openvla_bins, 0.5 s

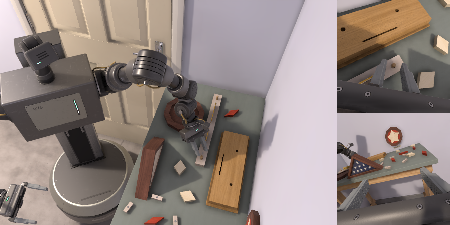R -474 337 1148, 99 15 -2, -14 86 -49, 110. L 137 160 1324, 33 88 35, -83 45 -33, 30. Base. Camera 1232, 0 -59 -81

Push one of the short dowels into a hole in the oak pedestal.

128 128 128 128 128 128 255 131 142 138 128 129 129 70 128 128 128
